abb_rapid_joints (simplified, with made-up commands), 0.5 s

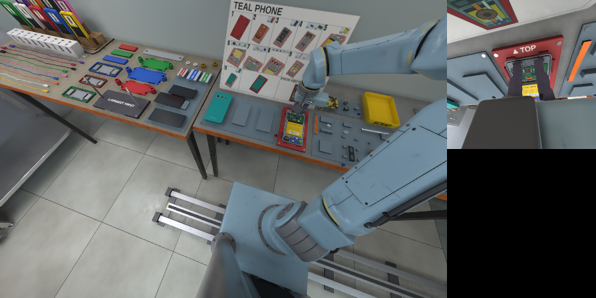R joints 31 25 50 113 -40 62 14, 486 58 852, 0 1 -100, 0 -100 -1, 19. Torso joints 342. Base. Camera 1 204 1310, 44 14 -89, 31 -95 0
MoveAbsJ [31.4,24.7,50.3,113.3,-39.9,61.6,14.0], v10, fine, tool0;
g_MoveTo 19.3;
Set_torso [342.0];
Set_base [0.0,0.0,0.0];

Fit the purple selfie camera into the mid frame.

MoveAbsJ [37.4,24.0,45.9,107.2,-38.1,67.0,20.0], v200, fine, tool0;
g_MoveTo 11.7;
